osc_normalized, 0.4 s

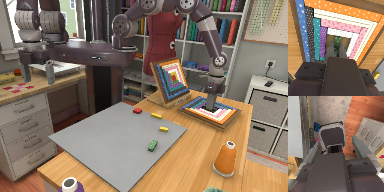R 332 -103 861, 0 0 -100, 0 -100 0, 94. L 145 628 742, 3 3 -100, 83 -56 1, 15. Base. Camera 967 407 1130, -90 -11 -41, -15 99 5

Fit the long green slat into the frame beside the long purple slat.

[0.000, 0.000, 0.000, 0.000, 0.000, 0.000, -1.00, 0.001, 0.006, -0.028, -0.040, 0.030, 0.000, 0.40, 0.000, 0.000, 0.000]
